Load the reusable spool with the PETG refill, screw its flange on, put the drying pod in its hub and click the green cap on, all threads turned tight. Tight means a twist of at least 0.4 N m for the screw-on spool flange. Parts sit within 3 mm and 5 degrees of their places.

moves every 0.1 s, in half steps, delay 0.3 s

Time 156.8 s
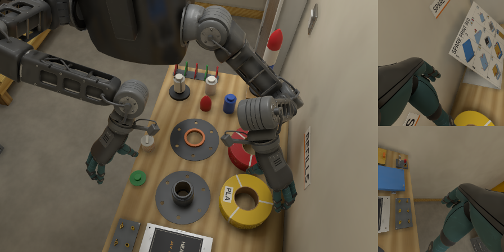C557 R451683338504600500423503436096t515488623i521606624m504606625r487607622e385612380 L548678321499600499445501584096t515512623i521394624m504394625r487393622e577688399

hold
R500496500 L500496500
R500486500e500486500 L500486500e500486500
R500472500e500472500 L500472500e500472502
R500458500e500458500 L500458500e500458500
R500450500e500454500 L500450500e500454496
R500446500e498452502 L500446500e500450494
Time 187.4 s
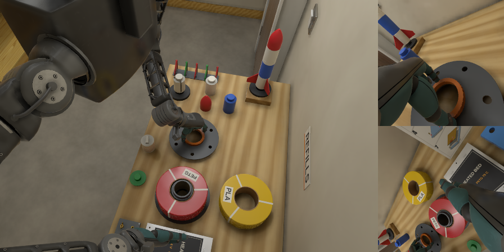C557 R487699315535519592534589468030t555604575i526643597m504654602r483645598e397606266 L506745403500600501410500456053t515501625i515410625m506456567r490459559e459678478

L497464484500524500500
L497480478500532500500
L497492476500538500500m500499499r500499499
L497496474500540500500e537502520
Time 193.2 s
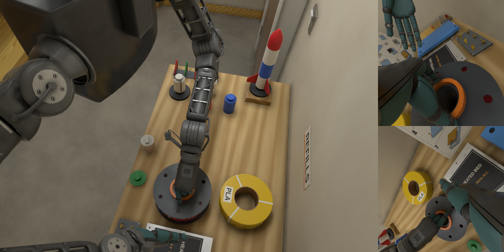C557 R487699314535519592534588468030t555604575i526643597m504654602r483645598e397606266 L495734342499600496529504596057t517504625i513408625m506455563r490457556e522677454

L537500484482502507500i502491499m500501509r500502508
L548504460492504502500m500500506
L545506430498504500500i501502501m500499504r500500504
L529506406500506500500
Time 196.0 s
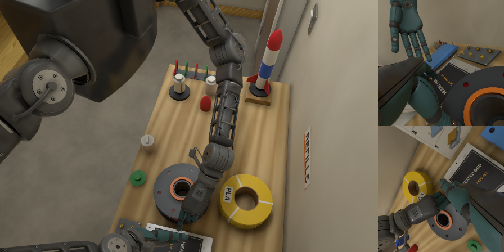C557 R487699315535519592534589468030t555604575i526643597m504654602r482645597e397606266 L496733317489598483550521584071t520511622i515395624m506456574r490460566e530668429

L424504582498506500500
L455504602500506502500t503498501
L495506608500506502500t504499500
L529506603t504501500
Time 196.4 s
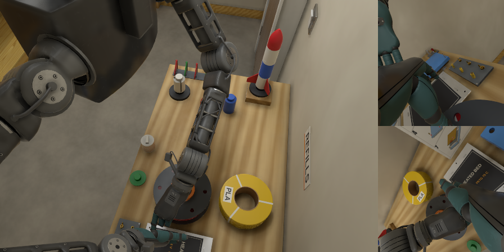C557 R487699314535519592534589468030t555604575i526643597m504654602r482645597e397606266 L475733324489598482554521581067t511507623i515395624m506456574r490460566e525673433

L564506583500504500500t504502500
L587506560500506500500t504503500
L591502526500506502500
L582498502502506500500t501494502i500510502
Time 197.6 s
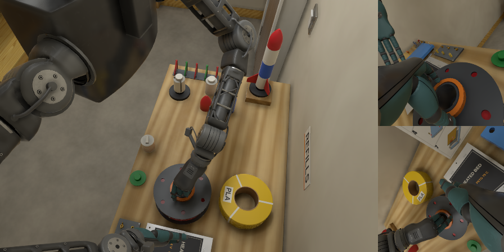C557 R487699315535519592534589468030t555604575i526643597m504654602r482645597e397606266 L495735342499600498562503579054t515500624i515405625m506456574r490460566e540663442

Lt500488500i501514501m500500497
Lt500487500i501515501m500500497r500500497
Lt500486500i501516501m500500497r500499498
L500508502t500484500i501517501r500499498
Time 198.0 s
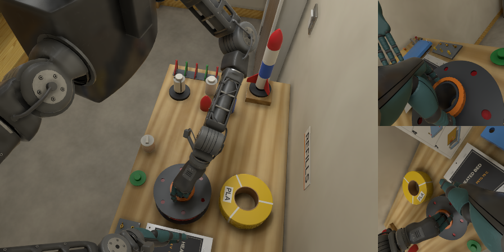C557 R487699315535519592534589468030t555604575i526643597m504654602r482645597e397606266 L496735343499600499561501579052t515498624i515405625m506456571r490459563e541662442

L500512500t500483500i501519501m500500498
L500516502
L500516502t500480500i501521501m500500499r500500499
L498516502502508498500
L500516504502516498500t500477500i502522501m500500499r500500498
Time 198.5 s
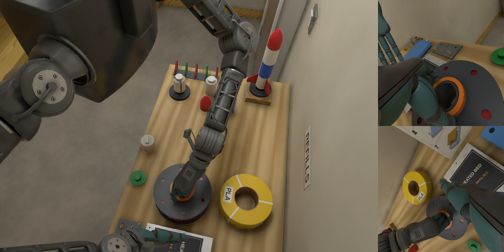C557 R487699315535519592534589468030t555604575i526643597m504654602r482645597e397606266 L496736342499600499561501579052t515498624i514406625m506456568r490458561e540663442

L500518504500524500500t500476499i502523500m500500498
L500518504500530500500t500474499i502524500
L500518504502534500500t501473499i502525500r500499499
L500516506500536500500t501472499i502526500
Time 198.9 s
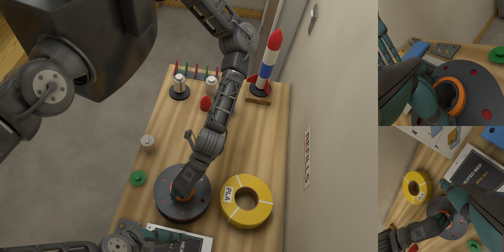C557 R487699315535519592534589468030t555604575i526643597m504654602r482645597e397606266 L496736342500600499567500574052t516498624i514407625m506456567r490458559e541661439

L500518506500536500500t500471498i502528499m500499499r500499499
L500518506500536500500t500470498i502529499r500500499
L500518506502536500500t501469498i503530499m500499499
L500518506502534500500t500468497i503532498m500500499r500500499
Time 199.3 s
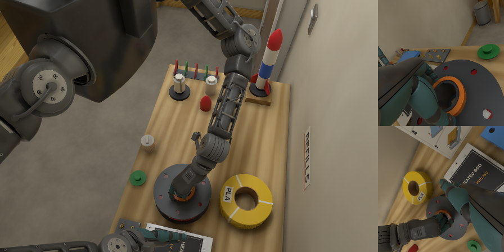C557 R487699314535519592534589468030t555604575i526643597m504654602r482645597e397606266 L495736342500600499582501557051t516498624i514407625m506456566r490458558e542659434

L500518506500534502500t500467497
L500518508500536502500t499465496i504534498m500500499r500499499
L500518508500538500500
L500518508502536500500
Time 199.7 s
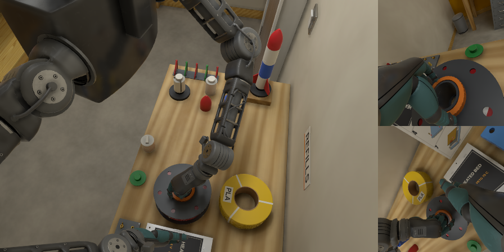C557 R487699314535519592534588468030t555604575i526643597m504654602r482645597e397606266 L495736342500600499593500536051t518498624i512407625m506455564r490458557e540659428

L500518510502528502500
L498500502500496500500
Lt492466496m500500499r500500499
hold
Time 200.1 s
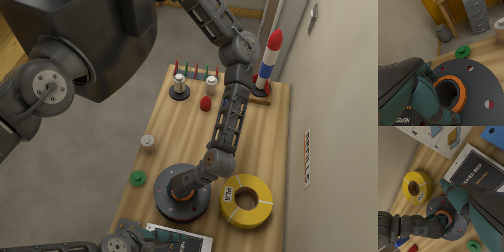C557 R487699314535519592534588468030t555604575i526643597m504654602r482645597e397606266 L495736341500600500599500514050t526497624i511407625m506455564r490457556e538658423

Lt498466496
L500502500
Lt498474499i504526500
Lt499491500i501509501
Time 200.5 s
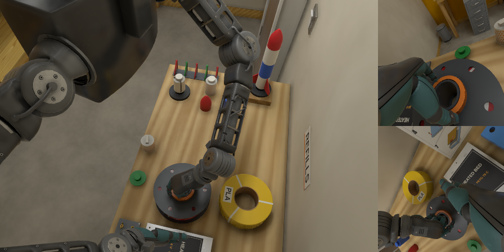C557 R487699315535519592534589468030t555604575i526643597m504654602r482645597e397606266 L495736342501600499598499519051t523497624i512407625m506455563r490457556e539658425

L498498502t499501500i500499500
L500492502t499503500i500497500
L500482500t499504500i500495500
L500466502500498500500t496514498i502488498m500501505r500502504
L498456504500492502500t493500501i503501501m500501512r500503511
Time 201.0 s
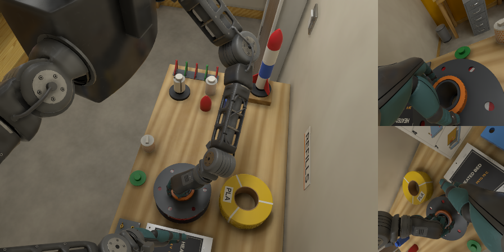C557 R487699315535519592534589468030t555604575i526643597m504654602r482645597e397606266 L495736342501600499598500518054t523500624i511405625m506455563r490457555e539658425

L494460510500484504500t493486500i503513501
L489474517498474504500t496484501
L487488523498468504500t499489500i501511500e516502549
L485498527500464506500t499490500i500511500e513504553
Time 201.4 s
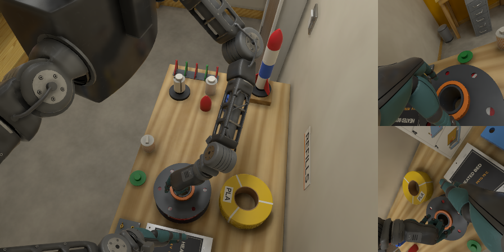C557 R487699315535519592534589468030t555604575i526643597m504654602r482645597e397606266 L494727343499600499597501526050t516497625i514408626m506456574r490460565e543656428

L485502527500462508500t499489500i500512500
L483504527498462508500t500490500i500512500
L485502529498462506500t500492500i500511500
L485502527498462506500t500492500i500506500
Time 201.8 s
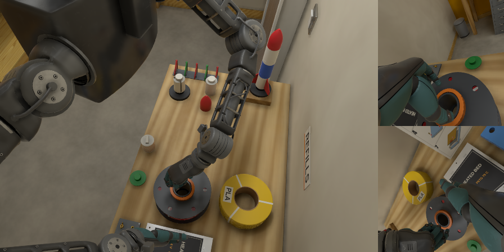C557 R487699315535519592534589468030t555604575i526643597m504654602r482645597e397606266 L491727349495600498586505550030t514484625i515422626m506456575r490460566e545657439

L485502527498460506500t500498500i500505500
L485504527500460506500t500496500
L485502529500462506500t501490497i501513497m500500498r500500499
L485502529498462506500t500498500i500502500m500500499
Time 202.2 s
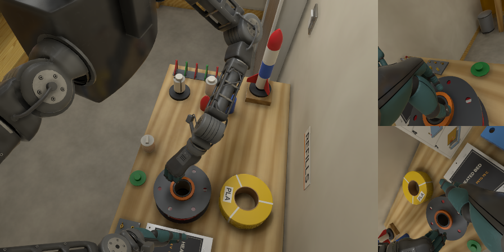C557 R487699315535519592534589468030t555604575i526643597m504654602r482645597e397606266 L488727354492600495569509572019t515477625i515430626m506456575r490460566e544660451

L483504529498462506500i500498500r501500500
L483504529500462506500m500500501r500500501
L485502527500462506500
L485502529500462506500
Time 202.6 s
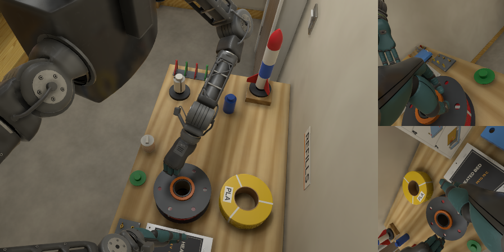C557 R487699315535519592534589468030t555604575i526643597m504654602r482645597e397606266 L485727360489599492546512588014t515474624i515433625m506456574r490460566e537665464

L485502529498462506500
L483504529498462506500
L483504527500462506500
L483502527500462504500
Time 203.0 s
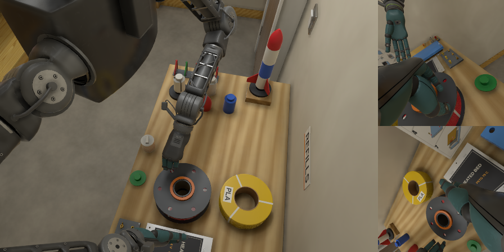C557 R487699315535519592534589468030t555604575i526643597m504654602r482645597e397606266 L482728364487599489523514596016t515475625i515432625m506456574r490460567e525670477

L483502527498462504500
L483504529498462504500
L483502529500462506500
L483502529500462506500
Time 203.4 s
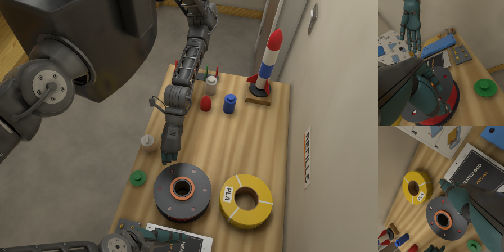C557 R487699315535519592534589468030t555604575i526643597m504654602r482645597e397606266 L479728371486598484492515599016t515475625i515432625m506456574r490460567e509673488

L483502527500462506500
L483502527498462504500e417488532
L483502527498460504500e417484528
L481502529500462504500
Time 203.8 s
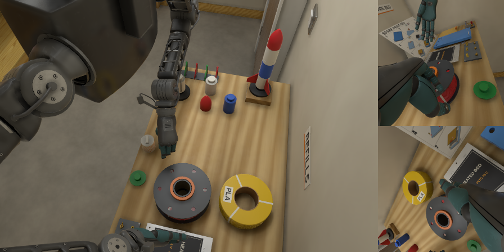C557 R487699315535519592534589468030t555604575i526643597m504654602r482645597e397606266 L476728375486597481468514594016t515475625i515432625m506456574r490460567e492672496

L481502527500462506500
L483502527500462506500
L483502527500462506500
L483502527498462504500
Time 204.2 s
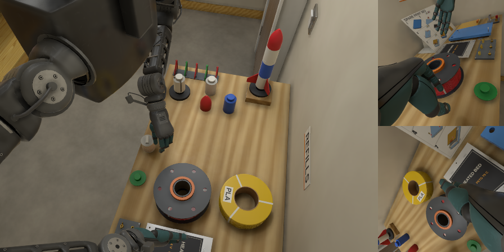C557 R487699315535519592534589468030t555604575i526643597m504654602r482645597e397606266 L472729381488596477440512579016t515475625i515432625m506456574r490460567e475669502

L483502527498462504500
L481500527500462506500
L483500525500460506500e444474497
L483502527500460506500
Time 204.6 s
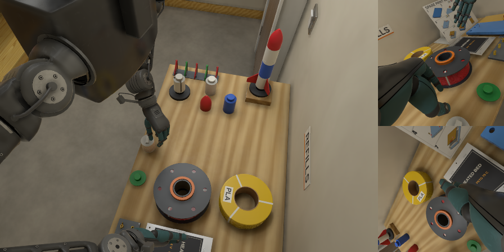C557 R487699315535519592534589468030t555604575i526643597m504654602r482645597e397606266 L469729387491596473421510560016t515475625i515432625m506456574r490460567e460663504

L483502527500462504500
L483502527500462506500
L483502525500462506500e480492495
L483502527500462506500e494500496
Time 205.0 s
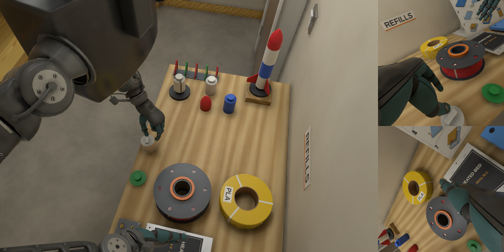C557 R487699315535519592534589468030t555604575i526643597m504654602r482645597e397606266 L466729392494596471408506539016t515475625i515432625m506456574r490460567e449657503

L485500525498464504500e498504496
L485500523498466504500e496502494
L491502516500474504500e494502492
L492500510500482504500e492498494
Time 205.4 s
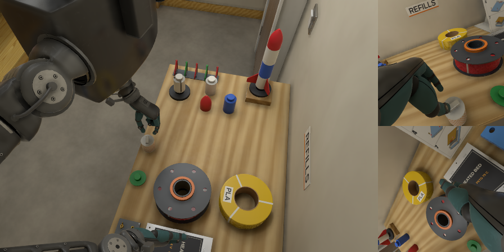C557 R487699315535519592534589468030t555604575i526643597m504654602r482645597e397606266 L463729397498595469401502513016t515475625i515432625m506456574r490460567e445656502

L494502506
hold
hold
hold
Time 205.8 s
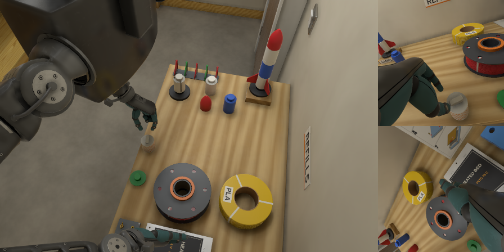C557 R487699315535519592534589468030t555604575i526643597m504654602r482645597e397606266 L461730400500595469400500499016t515475625i515432625m506456574r490460567e444656501

L502506494502498500500t501498499
L501514488t501499499i500501500
L501526478500496500500t500499500
L501532476500496498500
L499532478
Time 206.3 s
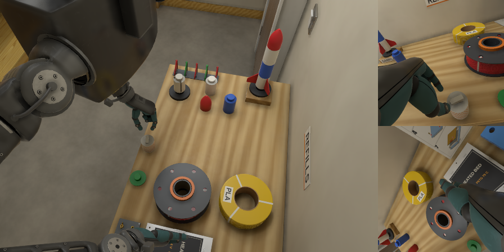C557 R487699315535519592534589468030t555604575i526643597m504654602r482645597e397606266 L461731399500595470400500498014t515474624i515432625m506456574r490460567e443657500

L499528486t500495500i500504500
L500520492
L500512496t500495500i500504500
L500508498t500496500i500504500
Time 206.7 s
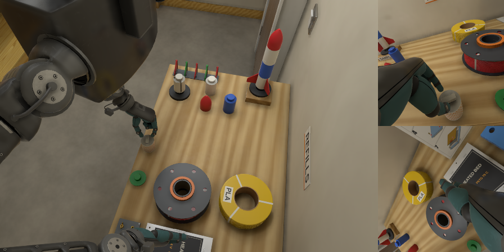C557 R487699315535519592534589468030t555604575i526643597m504654602r482645597e397606266 L461737394502595470400501496013t515473625i515433625m506456574r490460567e442661494

Lt500496500i500504500
Lt500496500i500504500
Lt500495500i500505500
Lt501494500i500499500
